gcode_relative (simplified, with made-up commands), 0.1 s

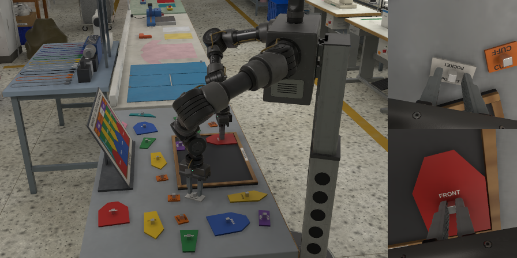R 359 -113 31, 0 0 -100, 39 -92 0, 12. L 345 379 28, 0 0 -100, 98 -18 0, 31. Base. Camera -82 1734 955, 27 -86 -42, -96 -29 -2

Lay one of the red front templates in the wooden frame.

T1 G91 G1 X-0.4 Y-0.7 Z-0.3 A0.0 B0.0 C0.0 S0.0
T2 G91 G1 X0.0 Y0.3 Z-2.2 A0.0 B0.0 C0.0 S0.0
